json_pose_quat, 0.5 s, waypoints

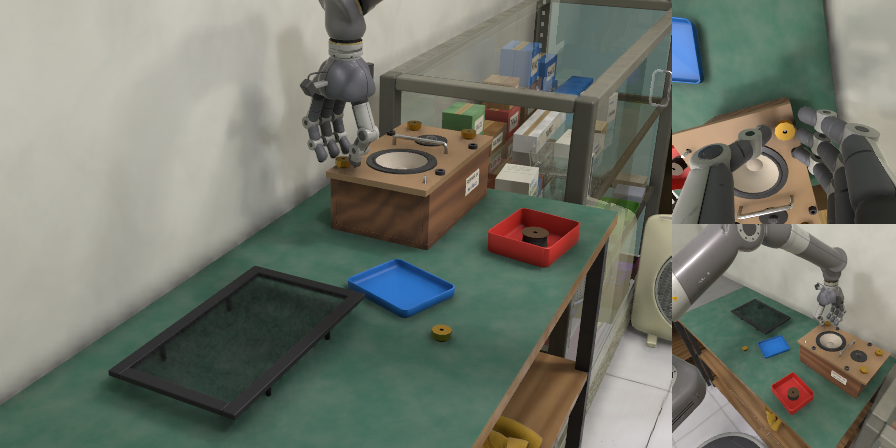R 730 -239 156, 2 -2 -100, 83 -55 3, 33, tips 0 -29 176, 30 27 178, 0 27 178, -30 27 178. Base. Camera 378 1218 683, 22 -88 -41, -97 -24 -1
{"arm": {"position": [0.730, -0.239, 0.156], "rotation": [0.016, 0.881, 0.472, 0.005], "gripper": 0.033, "thumb": [0.000, -0.029, 0.176], "index": [0.030, 0.027, 0.178], "middle": [0.000, 0.027, 0.178], "ring": [-0.030, 0.027, 0.178]}, "base": [0.000, 0.000, 0.000]}

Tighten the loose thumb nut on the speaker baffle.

{"arm": {"position": [0.729, -0.242, 0.156], "rotation": [0.010, 0.526, 0.851, 0.014], "middle": [0.000, 0.028, 0.178], "ring": [-0.030, 0.026, 0.178]}}
